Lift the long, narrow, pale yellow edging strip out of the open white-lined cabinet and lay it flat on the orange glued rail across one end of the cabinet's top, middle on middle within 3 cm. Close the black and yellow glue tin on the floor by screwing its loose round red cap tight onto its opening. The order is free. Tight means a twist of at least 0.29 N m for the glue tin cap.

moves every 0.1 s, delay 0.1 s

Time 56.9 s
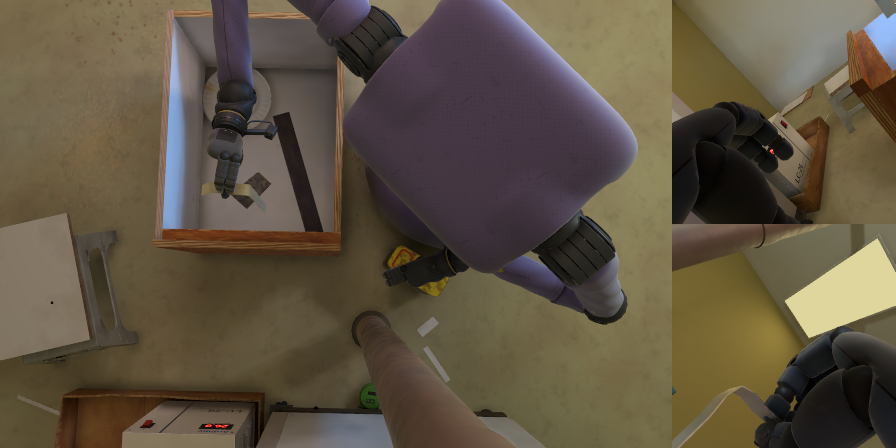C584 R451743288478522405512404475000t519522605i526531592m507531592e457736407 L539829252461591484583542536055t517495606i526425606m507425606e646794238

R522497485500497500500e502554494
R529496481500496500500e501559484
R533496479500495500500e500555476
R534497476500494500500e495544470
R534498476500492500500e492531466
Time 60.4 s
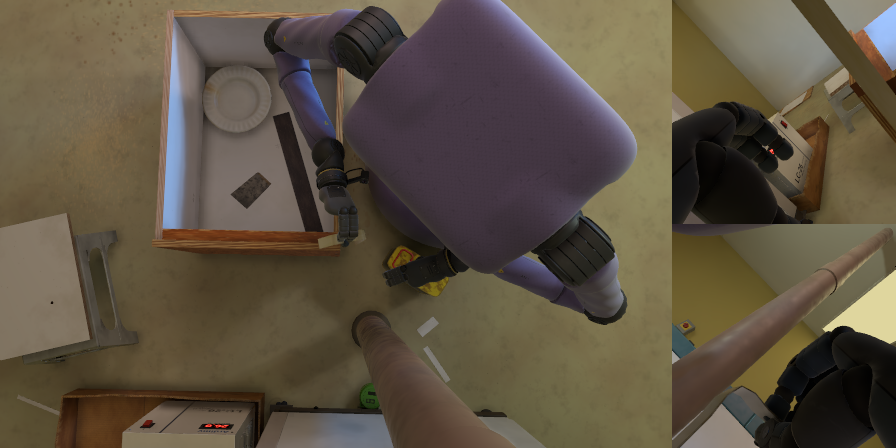C584 R506774269498522402517404478000t519522605i526531592m507531592e474792386 L539829252461591484583542536055t517495606i526425606m507425606e646795238

R491521510500513501500
R492517508500512500500
R494511505500509500500
R496507503500505500500
R498502502500502500500
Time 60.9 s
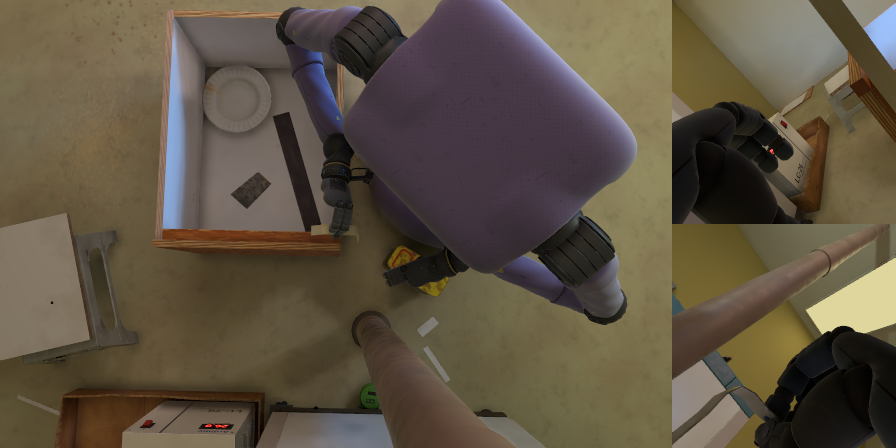C584 R502782273480522404513404475000t519522605i526531592m507531592e479793391 L539829252461591484583542536055t517495606i526425606m507425606e646795238

R500500501
hold
hold
R496500500500500501500
R490502500500500502500
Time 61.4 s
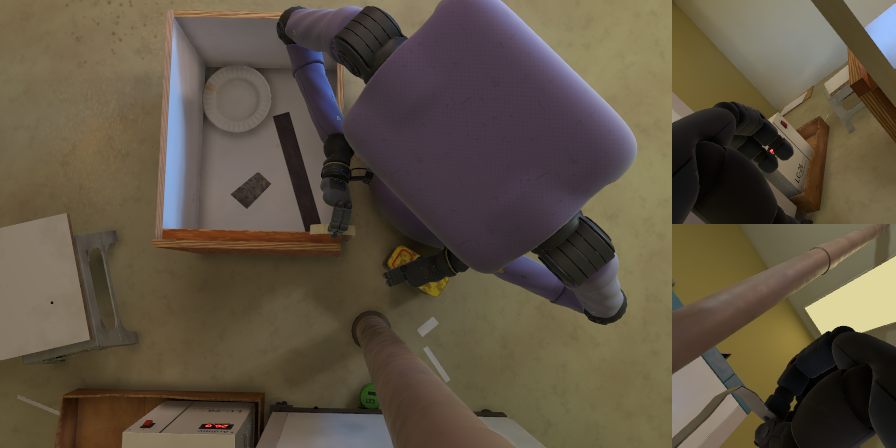C584 R501783273480522405513404475000t519522605i526531592m507531592e479793391 L539829252461591484583542536055t517495606i526425606m507425606e646795238

R482506500500500503500
R474510501500500505500
R467512501500500506500
R462514500500499507500
R461514500500499508500
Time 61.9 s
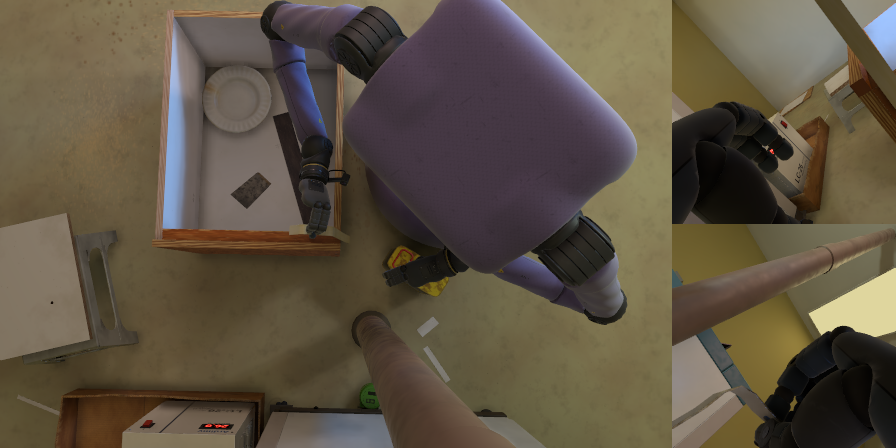C584 R485789273478520404523406475000t519522605i526531592m507531592e469785391 L539829252461591484583542536055t517495606i526425606m507425606e646795238

R461515501500500508500
R461515501501500507500
R461516501501500508500
R461516501500501508500
R461516502500501508500
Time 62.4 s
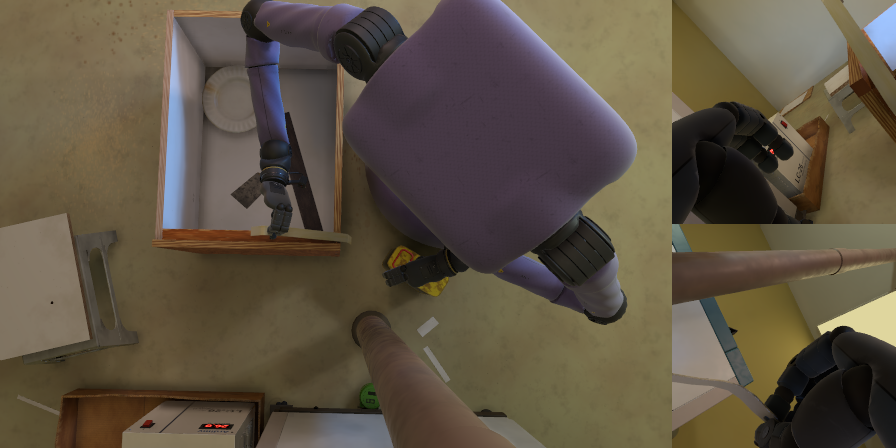C584 R464799273476517405536410475000t519522605i526531592m507531592e461778388 L539829252461591484583542536055t517495606i526425606m507425606e646795238

R460516502500500508500
R461516502500500508500
R463516501500500508500e488495480
R465516501501501506500e486493477
R468514501501501505500e488495477
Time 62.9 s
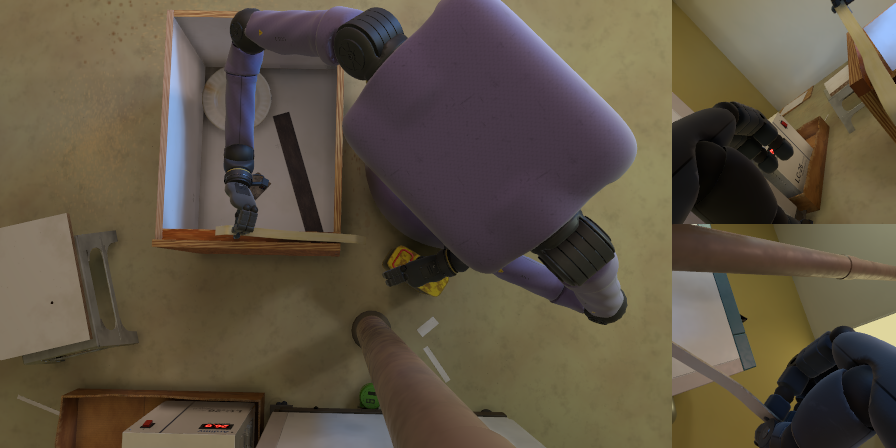C584 R443808273474514405549417474000t519522605i526531592m507531592e455776379 L539829252461591484583542536055t517495606i526425606m507425606e646794238

R471515502500500504500e493501478
R474514501500500503500e495504477
R476514501e497504476
R477512501500501501500e498504475
R479512501500501501500e499506473
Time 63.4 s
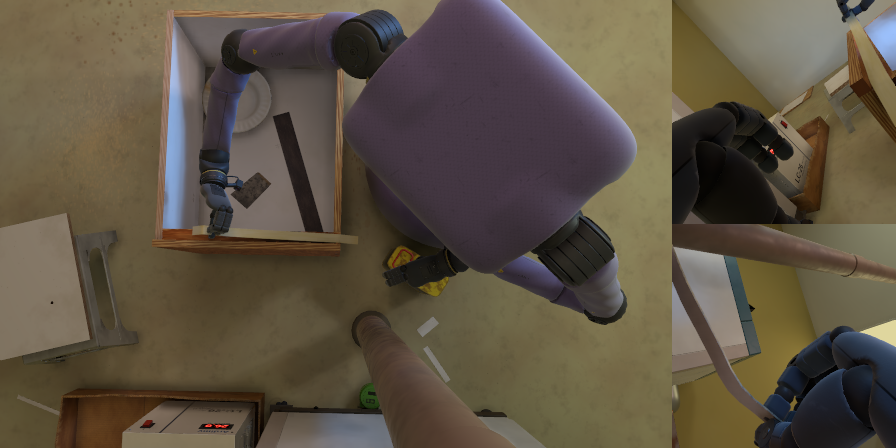C584 R428817274473513405553419474000t519522605i526531592m507531592e452776367 L539829252461591484583542536055t517495606i526425606m507425606e646794238

R481511501
R483509501500500501500
R486508501
R489505501e503505477
R493502501e501501480
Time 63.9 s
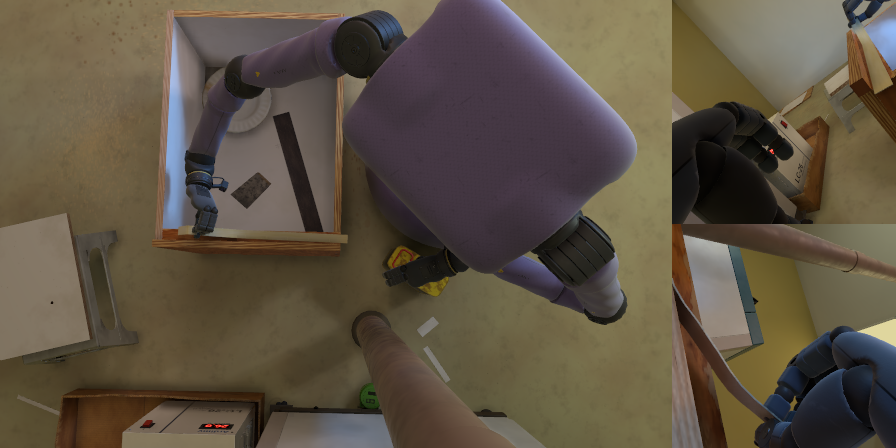C584 R419822274473513404554420474000t519522605i526531592m507531592e453780355 L539829252461591484583542536055t517495606i526425606m507425606e646795238

R496500500e500500484
Re501501490
hold
hold
hold
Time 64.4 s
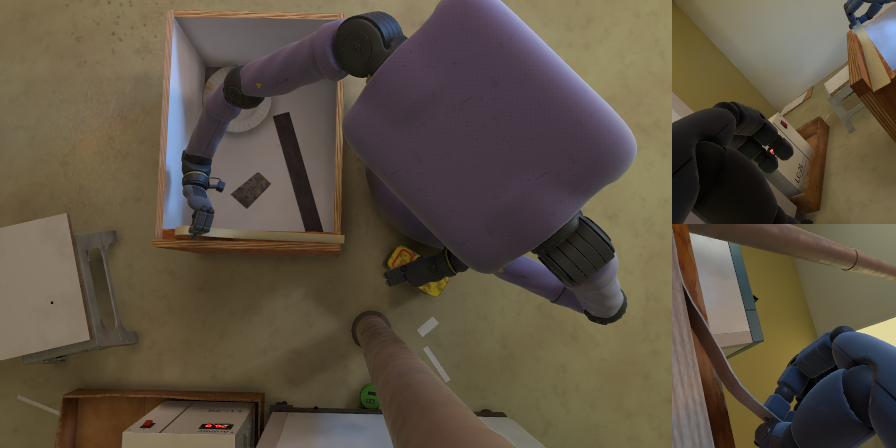C584 R418823274473513405554420474000t519522605i526531592m507531592e453779352 L539829252461591484583542536055t517495606i526425606m507425606e646795238

L495497502
R501498500500500501500 L488494504499501501500
R501498499 L478489507498501502500
R501499499500499502500 L469486509497502502500
R501499499500499502500 L460483511496502502500
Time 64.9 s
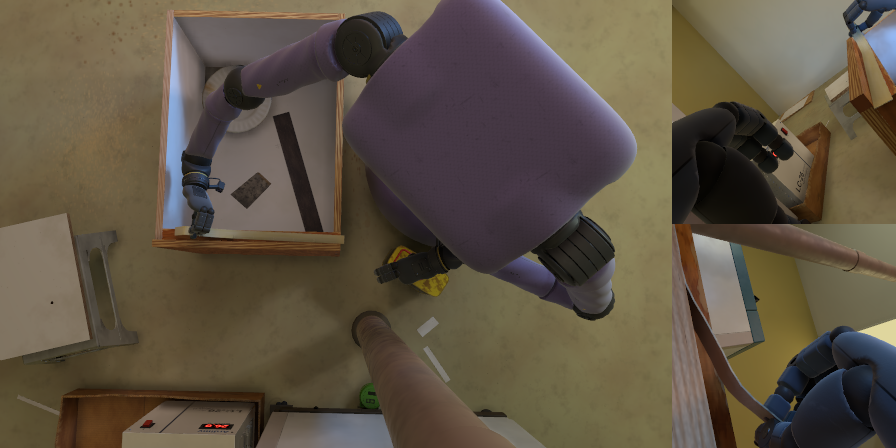C584 R418823274473512404555421474000t519522605i526531592m507531592e453780351 L530825255459590482583545534055t517495606i526425606m507425606e638801241

R502499498500499502500 L456481512496502503500e452522509
L454479513496502504500e449518508
R501497500500500501500 L454479514496503503500e448514509
L454480514496503503500e448510510
R502498500 L453481513496502503500e448506510
